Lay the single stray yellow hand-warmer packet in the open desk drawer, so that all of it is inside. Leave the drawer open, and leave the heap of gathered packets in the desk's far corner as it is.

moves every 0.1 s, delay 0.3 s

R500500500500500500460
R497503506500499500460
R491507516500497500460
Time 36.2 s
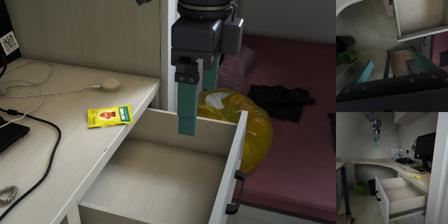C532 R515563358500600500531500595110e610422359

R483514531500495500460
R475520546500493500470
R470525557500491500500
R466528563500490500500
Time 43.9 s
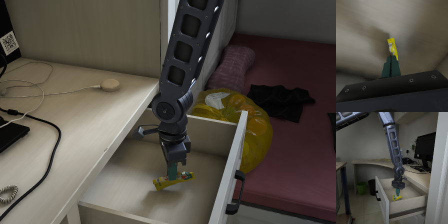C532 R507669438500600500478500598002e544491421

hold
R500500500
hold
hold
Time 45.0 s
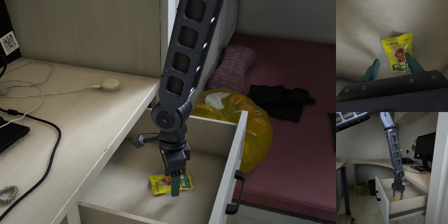C532 R507672438500600500478500598079e542494422

R500433500
R500430500
R500430500
R500431500e533450480
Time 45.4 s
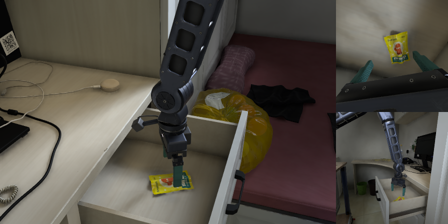C532 R507658438500600500478500598110e547484420

R501435500
R501446500
R500458500
R500475500
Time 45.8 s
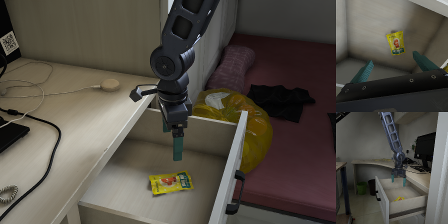C532 R507637438500600500478500598110e557468415

R500487500
hold
R500498500
hold
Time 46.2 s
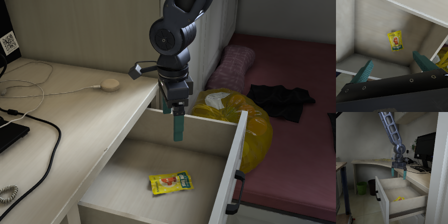C532 R507624438500600500478500598110e565458410

hold
hold
hold
hold
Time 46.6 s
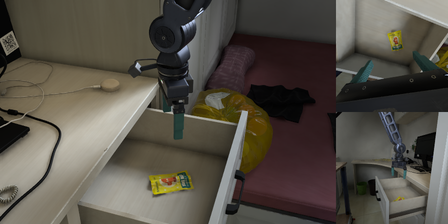C532 R507624438500600500478500598110e565457410

hold
hold
hold
hold
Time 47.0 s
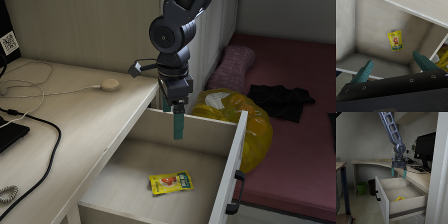C532 R507624438500600500478500598110e565457410

hold
hold
hold
hold
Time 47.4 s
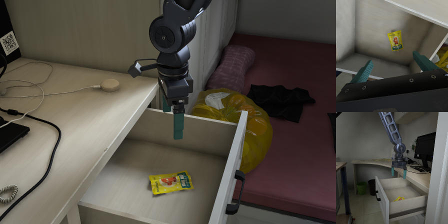C532 R507624438500600500478500598110e565457410

done
